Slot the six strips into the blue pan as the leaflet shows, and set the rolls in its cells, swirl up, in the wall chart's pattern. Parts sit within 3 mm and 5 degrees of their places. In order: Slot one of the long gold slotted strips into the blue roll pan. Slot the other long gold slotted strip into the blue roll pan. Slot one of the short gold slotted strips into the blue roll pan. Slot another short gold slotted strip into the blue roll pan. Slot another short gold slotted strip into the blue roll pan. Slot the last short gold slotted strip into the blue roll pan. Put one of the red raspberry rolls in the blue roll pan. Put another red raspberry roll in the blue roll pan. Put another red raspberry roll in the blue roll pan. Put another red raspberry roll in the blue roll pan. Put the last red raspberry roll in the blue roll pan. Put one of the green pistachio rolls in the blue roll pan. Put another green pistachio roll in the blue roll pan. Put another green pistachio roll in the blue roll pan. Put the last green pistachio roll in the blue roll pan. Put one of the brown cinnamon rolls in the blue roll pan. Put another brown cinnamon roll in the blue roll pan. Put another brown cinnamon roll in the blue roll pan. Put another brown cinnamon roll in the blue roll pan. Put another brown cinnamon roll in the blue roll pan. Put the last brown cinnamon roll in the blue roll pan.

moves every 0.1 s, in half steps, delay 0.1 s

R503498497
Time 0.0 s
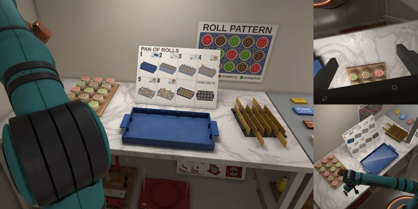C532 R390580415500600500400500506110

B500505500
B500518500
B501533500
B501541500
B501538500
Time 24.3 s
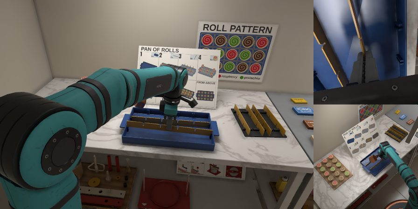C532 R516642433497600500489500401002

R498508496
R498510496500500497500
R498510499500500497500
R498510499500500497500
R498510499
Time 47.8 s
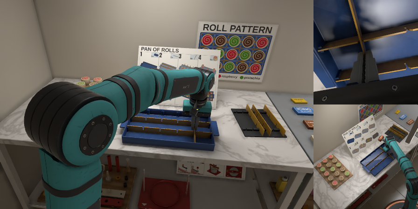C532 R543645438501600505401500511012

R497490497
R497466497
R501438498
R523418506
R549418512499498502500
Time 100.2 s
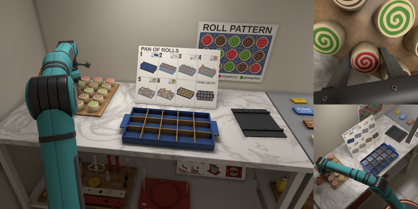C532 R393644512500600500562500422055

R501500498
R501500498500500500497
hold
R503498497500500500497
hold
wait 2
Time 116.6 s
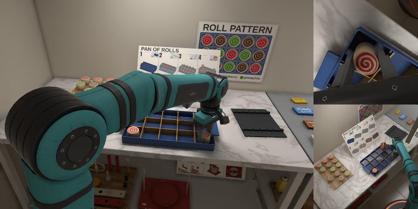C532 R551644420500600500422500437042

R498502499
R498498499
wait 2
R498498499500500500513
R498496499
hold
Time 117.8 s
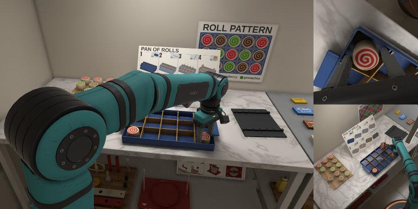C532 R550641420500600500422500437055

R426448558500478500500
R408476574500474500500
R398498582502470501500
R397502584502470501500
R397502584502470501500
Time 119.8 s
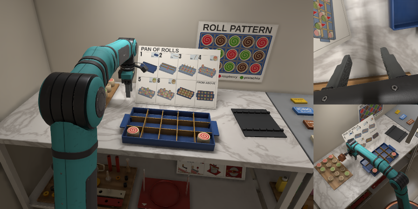C532 R466633492501600500499500400055

R407500594500472500500
R408502595500472500500
R410504594500472500500
R411502595502472501500
R411500595502472501500
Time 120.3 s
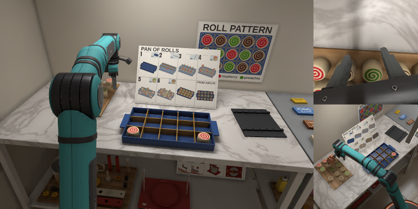C532 R445634514501600500521500402055

R413500596502472501500
R411502595502472501500
R414502592500474500500
R425502581500476500500
R441500565500482500500
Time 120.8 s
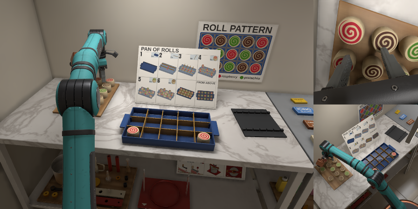C532 R424634535500600500542500409055

R465498539502488501500
hold
hold
hold
hold
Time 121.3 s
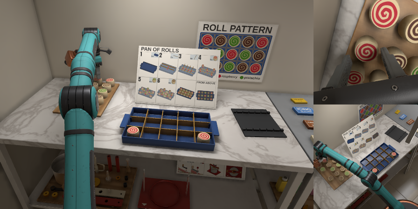C532 R415635544500600500550500413055

hold
hold
R504498498
R505496497
hold
R503496497
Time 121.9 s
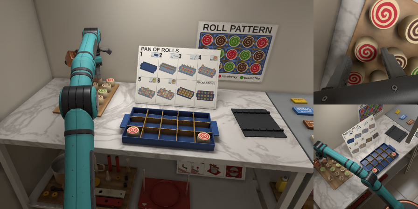C532 R415635544500600500550500413055

hold
hold
R503516497
R501534496
R501546496
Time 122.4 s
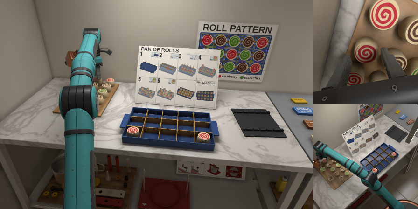C532 R416636544500600500550500413055

R500540497
R501524498
hold
R503500497
hold
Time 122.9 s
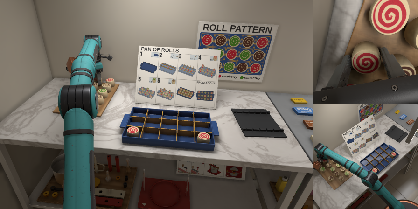C532 R415644544500600500550500413055

hold
R501496498500500500497
R501498498
R501498498500500500497
hold
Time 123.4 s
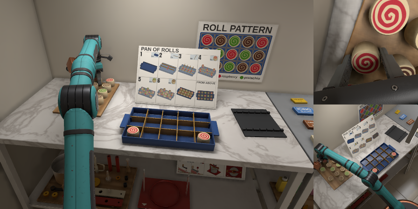C532 R415644544500600500550500413051

R501498498500500500497
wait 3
R503498497502500501497
R503492497
R503464497
R504432493500500500500
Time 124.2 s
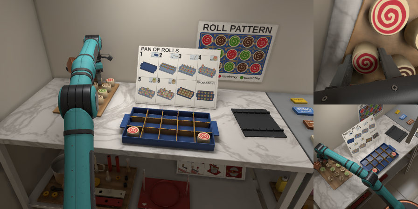C532 R416644544500600500550500413047

R518412476500500500497
R537418452500498500500
R560444428500496500500
R574472411500496500500
R581492398500496500497
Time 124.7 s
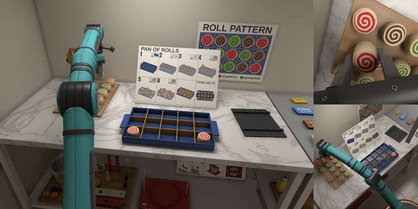C532 R423629535500600500551500414045

R582496397500494500500
R582496397500494500500
R581496398500494500500
R581496398498496499500
R582496397498494499500
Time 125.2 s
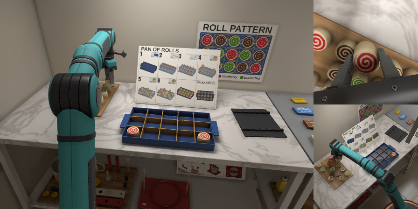C532 R442628513500600501555501416044

R581496398
R581496398500494500500
R581496398500494500500
R582496397500494500497
R580496397498496499500
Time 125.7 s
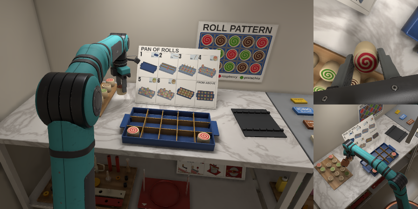C532 R461628490500600501559501419044

R581496398498496499500
R578498399498494499500
R577502403
R558518423498496499500
R539534449
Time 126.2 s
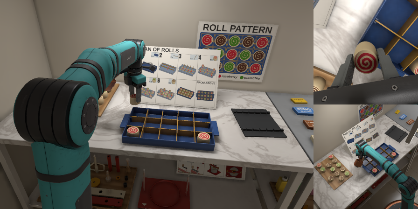C532 R480629468500600501562501422043

R516532477
R506514492500500500500
R500500497
hold
hold
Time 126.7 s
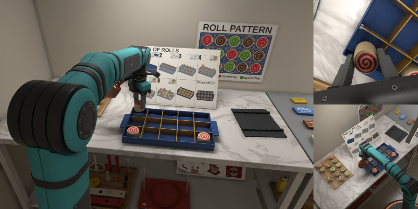C532 R483634464500600500563500422043

hold
hold
hold
R496498499
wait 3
R500516497
R501536498
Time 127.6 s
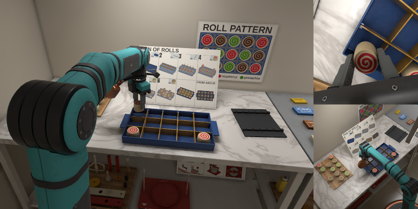C532 R483634464500600500563500422043

R501550498
R501548498
R500538497
R500524497
R498512499
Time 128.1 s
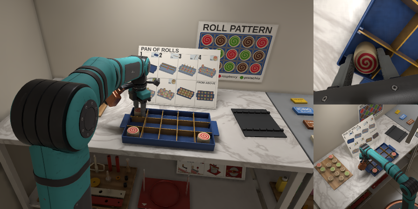C532 R483644464500600500563500422043

hold
R498500499
hold
hold
R498498499500500500512
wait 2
R500492497
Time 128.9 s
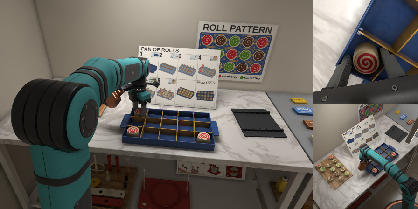C532 R483645464500600500563500422055

R500466497
R497438500
R482420516500502500500
R464424538
R441452565500506500500
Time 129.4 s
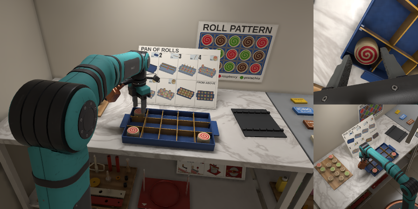C532 R482637464500600500562500422055

R427480582500506500500
R419502592500508500500
R420506594500506500500
R423504597502506501500
R424504598502506501500
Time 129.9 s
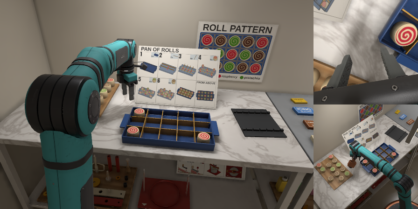C532 R466632482500600500558499419055

R427504601502506501500
R430506603500506500500
R433506606500506500500
R438506607502506501500
R442504608502506501500
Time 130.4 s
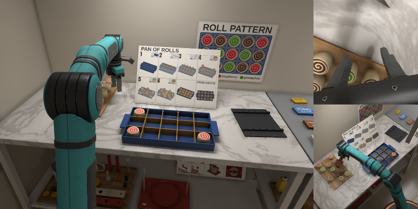C532 R449633505500600499554499416055

R446502609
R451502613503504500500
R460502612503504500500
R468502598
R479502579500502500500
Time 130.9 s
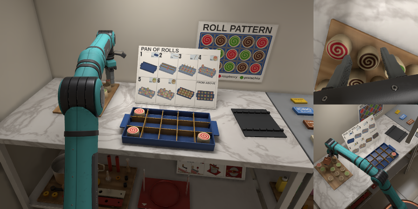C532 R436634531500600500551500414055

R490500546
hold
hold
R503494497
hold
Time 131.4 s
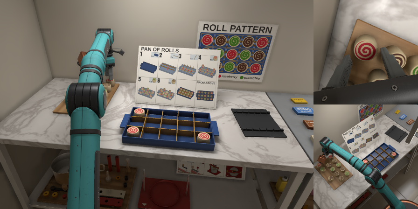C532 R433635541500600500550499413055

R501502498
R503516500
R503534500
R503546500
R503544497
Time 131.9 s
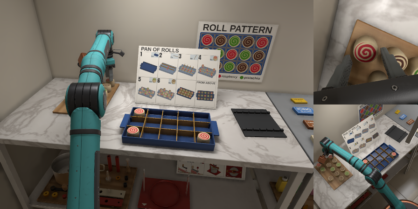C532 R433638542500600500550500413055

R503526497
hold
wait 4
R503498497
hold
hold
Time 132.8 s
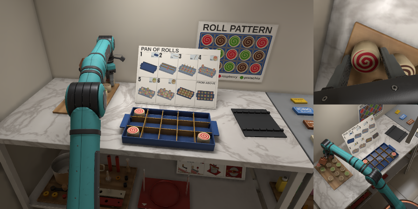C532 R434644542500600500550500413055

R501496498
hold
hold
R501498498502500501497
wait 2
R503498497500500500497
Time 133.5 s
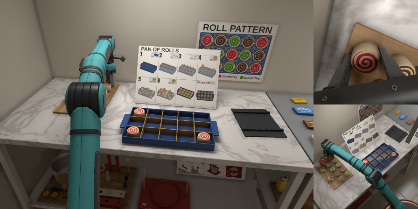C532 R434644542500600500550500413052

hold
R501498498500500500497
hold
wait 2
R500492497500500500497
R500464497
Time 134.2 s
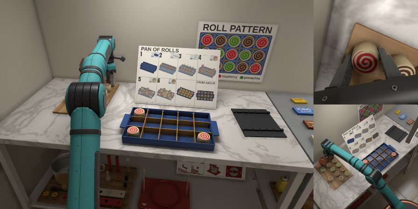C532 R434644542500600500550500413048

R502432491
R505412468
R511418436500500500497
R522446404
R533472385
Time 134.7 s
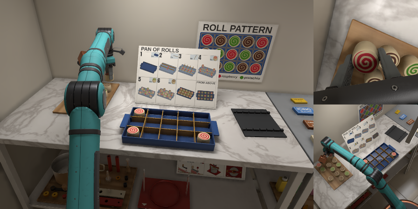C532 R435632537500600500550500413046

R548492379500498500500
R560496383
R575496391500496500497
R584496398
R592496405500496500500
